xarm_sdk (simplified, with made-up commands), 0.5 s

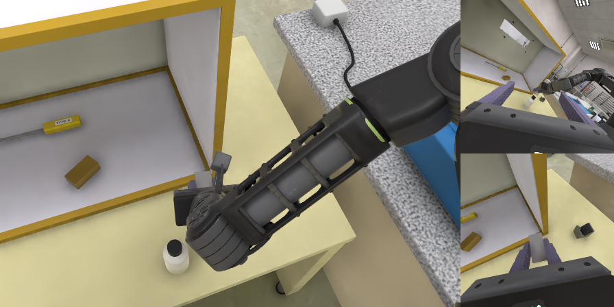R 477 -354 93, 43 -47 -77, -73 -68 0, 31. L 418 87 265, 36 -93 -7, -83 -36 42, 110. Camera 284 -86 771, 25 -45 -86, -82 -57 7
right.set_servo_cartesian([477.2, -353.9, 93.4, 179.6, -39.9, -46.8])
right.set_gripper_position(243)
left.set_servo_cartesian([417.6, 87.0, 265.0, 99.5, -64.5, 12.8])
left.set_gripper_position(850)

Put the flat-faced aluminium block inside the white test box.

right.set_servo_cartesian([592.9, -368.5, 75.4, 179.9, -40.5, -35.9])
right.set_gripper_position(0)
left.set_servo_cartesian([417.5, 87.1, 264.8, 99.4, -64.6, 12.8])
